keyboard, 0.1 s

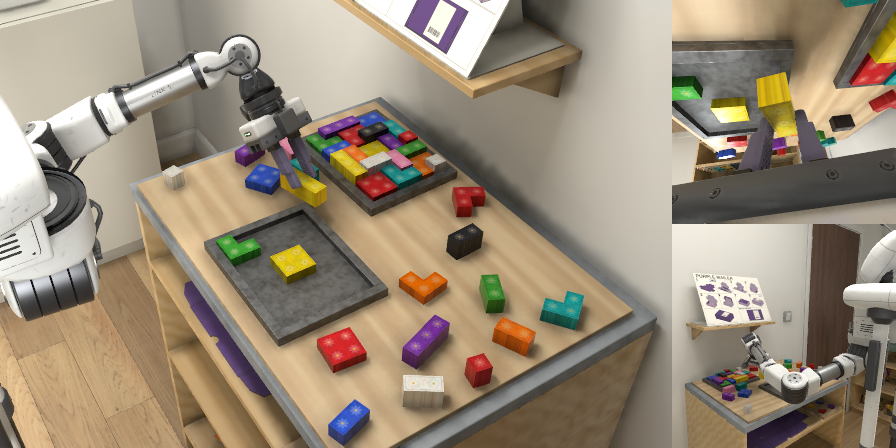R -57 840 1094, 44 81 -39, 67 -1 74, 26. Base. Camera 953, 0 65 76, 100 0 0

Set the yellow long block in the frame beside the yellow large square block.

> a11 f1 s21 e2 x11
